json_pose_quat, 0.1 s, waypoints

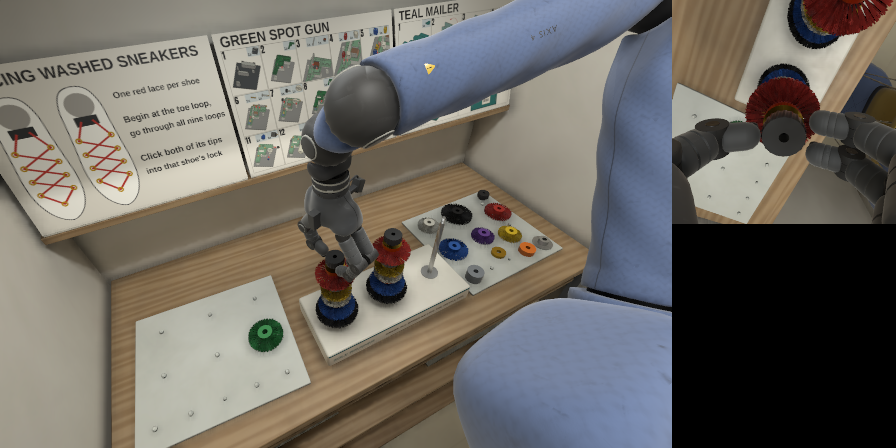R 508 -102 1046, -1 -1 -100, -98 -22 1, 39, tips 0 -31 159, 15 30 160, -15 30 160. Base. Camera 152 131 1542, 61 -41 -68, -57 -82 -2
{"arm": {"position": [0.508, -0.102, 1.046], "rotation": [0.004, 0.780, -0.625, 0.000], "gripper": 0.039, "thumb": [0.000, -0.031, 0.159], "index": [0.015, 0.030, 0.160], "middle": [-0.015, 0.030, 0.160]}, "base": [0.000, 0.000, 0.000]}

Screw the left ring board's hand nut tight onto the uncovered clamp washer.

{"arm": {"rotation": [0.003, 0.958, -0.288, -0.002]}}
